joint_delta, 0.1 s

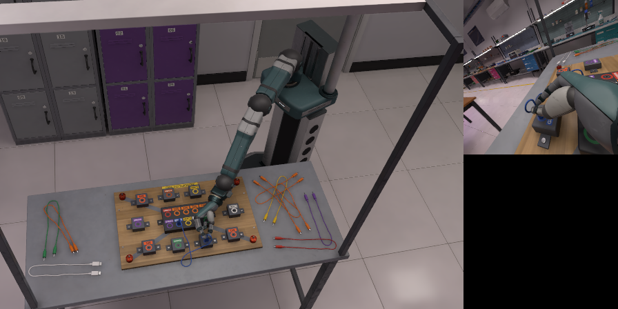R joints -30 83 50 -24 72, 776 450 76, 32 84 -44, 94 -34 3, 0, tips 15 38 125, 16 55 126, 6 43 68. Torso joints 744. Base. Camera 1409 1263 1846, -42 -48 -77, -83 55 10

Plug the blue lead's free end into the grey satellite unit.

R500504496501500500t500510497i501490497m500500497 B500500500
